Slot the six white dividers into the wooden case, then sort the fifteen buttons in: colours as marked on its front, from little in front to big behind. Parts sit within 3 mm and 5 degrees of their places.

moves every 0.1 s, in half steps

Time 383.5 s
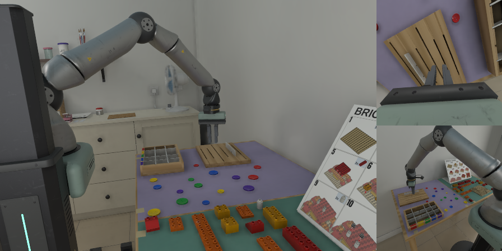C512 R521576516500600500402500518015e461463475

R554500517500464500500
R554500517500466500500
R556502516502470499500
R548508514502480499500
R533516510499490498500
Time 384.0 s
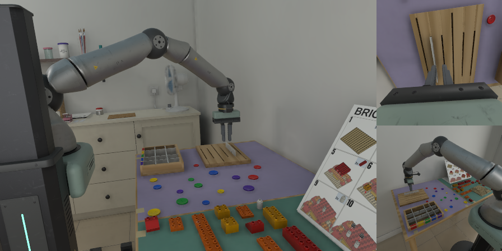C512 R536577520500600500401500489015e470477474

R519516507
R508508502
hold
hold
hold
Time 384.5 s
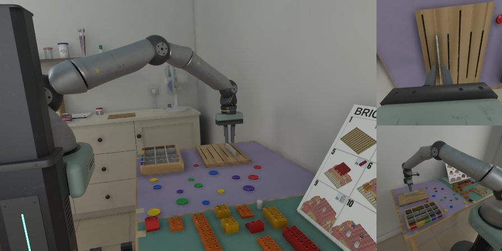C512 R538579521500600500401500487015e471481475

R501514494
R501528487
R502534489
R499532496
R498520501
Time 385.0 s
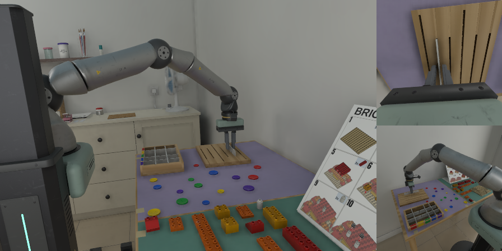C512 R539586519500600500401500487015e472484475

hold
R500500500
R500500500501500502485
hold
R500500500
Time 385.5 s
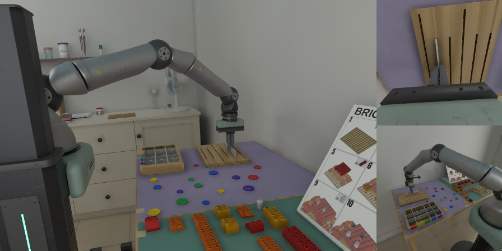C512 R539586519500600500401500487002e473484475

hold
R500498500
R500486500
R500470500
R494452499
R484442498500502500500
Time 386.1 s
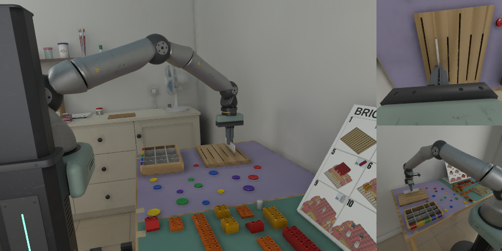C512 R538578519500600500401500487002e471480474

R467454498500510500500
R452474496500520500500
R445490493500528500500
R445496493500534500500
R446500495498536501500
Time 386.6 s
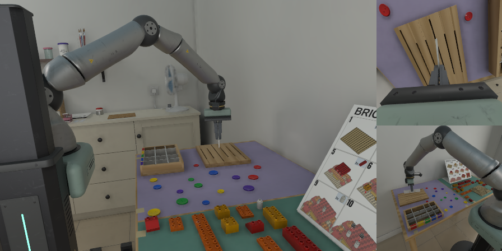C512 R524573517500600501401500512002e463465474

R445500493498536501500
R443500494500536500500
R443500494500536500500
R445500496500536500500
R446500495500538500500
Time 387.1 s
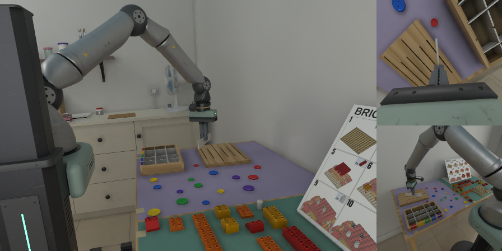C512 R509573516501600501411500545002e454455477

R446500495501538502500
R446500495499536503500
R443500494498534501500
R443500494500536500500
R445500493500536500500
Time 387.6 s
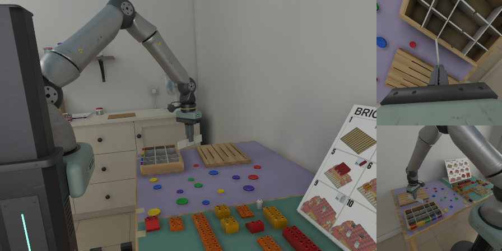C512 R494573514500600501432500573002e444449479

R446500495498536501500
R445500496498536501500
R443500494500536500500
R445500493500536500500
R445500496500536500500
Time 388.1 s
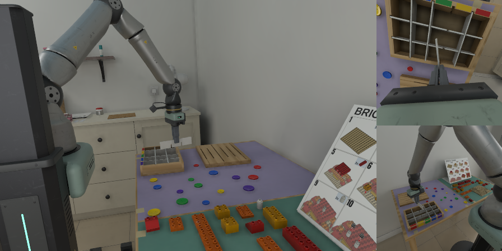C512 R480573513500600500457500590002e433444482

R445500496500536500500
R445502493501534502500
R446504495501528502500
R449510495498520501500
R465518497
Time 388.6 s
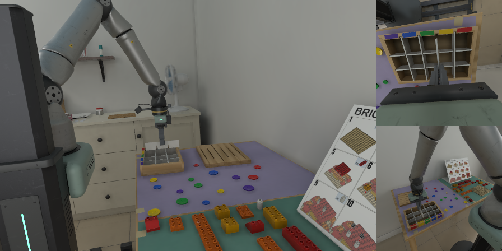C512 R464575511500600500486500599002e424440483

R482522498500502500500
R492514498
hold
R500500500
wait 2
R500502500
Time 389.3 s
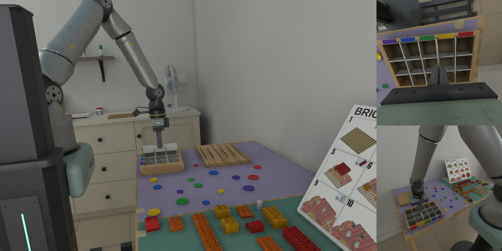C512 R463577511500600500486500599002e424441484

hold
R501506502
R501510502
R500516500
R500518500
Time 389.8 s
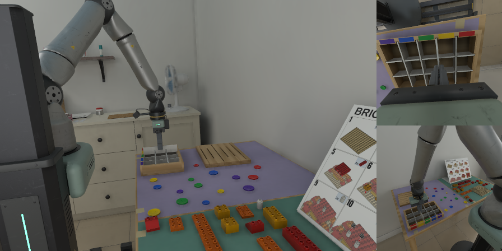C512 R463580511500600500486500599002e425443485

R500524500
R500528500
R502526499
R500520500
hold
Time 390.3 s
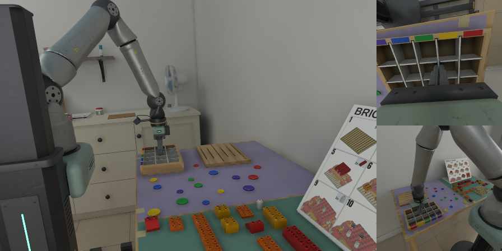C512 R463586511500600500486500599002e428447488

R500502500
hold
hold
R500502500500500500513
hold
hold
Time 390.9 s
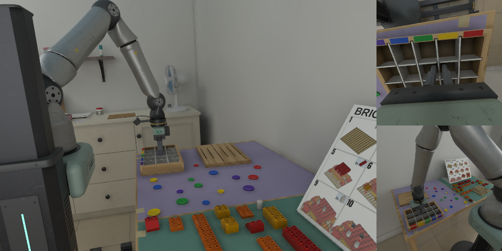C512 R463586511500600500486500599015e428447488

hold
R500492500
R500476500
R513462491
R538454477
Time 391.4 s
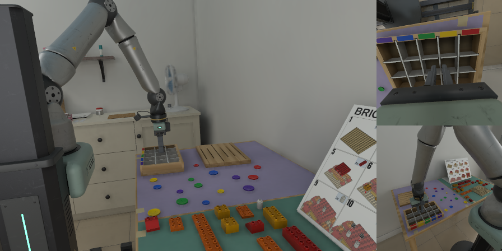C512 R465581510500600500486500599015e427444486

R564464463500500500517
R582482453
R591496449
R593500446
R589502446
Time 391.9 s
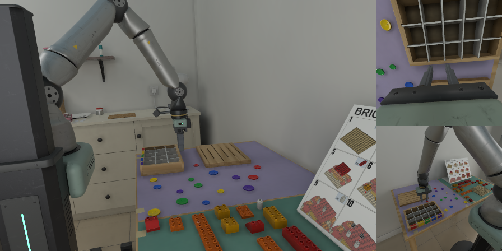C512 R488577496500600500486500599032e438443478

R585510451
R564518463
R536524479
R514520493
hold
